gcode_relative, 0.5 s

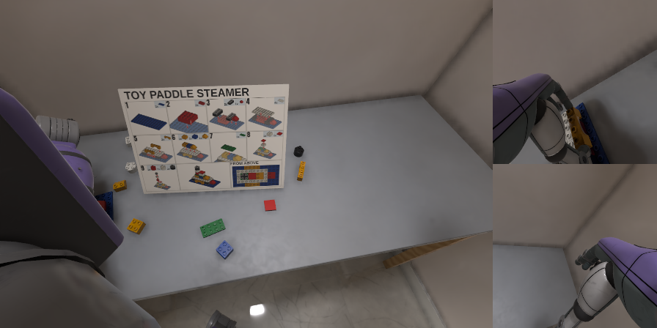R 494 -192 599, 0 0 -100, 100 0 0, 96, tips 15 -12 123, 21 106 124, 4 106 125, -13 107 122. L 122 618 65, -9 -5 -99, 76 -64 -4, 39, tips 16 -9 118, 16 -81 115, 6 -45 63, -10 -43 56. Base. Head 30 55. Camera 126 36 614, 50 29 -82, 50 -87 0

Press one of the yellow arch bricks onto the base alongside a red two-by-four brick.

T2 G91 G1 X-3.7 Y1.6 Z-7.9 A-0.3 B0.2 C0.3 S23.8
